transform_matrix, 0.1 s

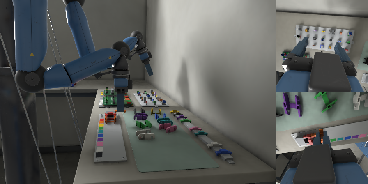R 333 -102 69, 1 -1 -100, 11 -99 1, 12. L 492 391 182, 39 16 -91, 3 -99 -16, 94. Base. Camera 368 -916 278, 4 98 -17, 100 -4 2
right matrix: 0.994 0.106 0.006 0.333 0.106 -0.994 -0.006 -0.102 0.005 0.006 -1.000 0.069; gripper: 0.012
left matrix: 0.922 0.033 0.387 0.492 -0.033 -0.986 0.164 0.391 0.387 -0.164 -0.907 0.182; gripper: 0.094
base: 0.000 0.000 0.000

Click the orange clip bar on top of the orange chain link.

right matrix: 0.994 0.105 0.003 0.305 0.105 -0.994 -0.001 -0.086 0.003 0.001 -1.000 0.064; gripper: 0.000
